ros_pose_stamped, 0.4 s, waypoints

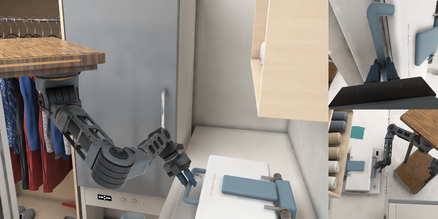R 723 -264 131, 41 -40 -82, 58 -58 58, 20. Camera 32 -1166 797, 51 81 -30, 85 -53 1
pose: {position: {x: 0.7229, y: -0.2644, z: 0.1311}, orientation: {x: 0.880, y: 0.366, z: 0.118, w: 0.278}}
gripper: {position: 0.0198}

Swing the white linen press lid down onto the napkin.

pose: {position: {x: 0.7214, y: -0.2645, z: 0.1162}, orientation: {x: 0.880, y: 0.368, z: 0.114, w: 0.278}}
gripper: {position: 0.0135}
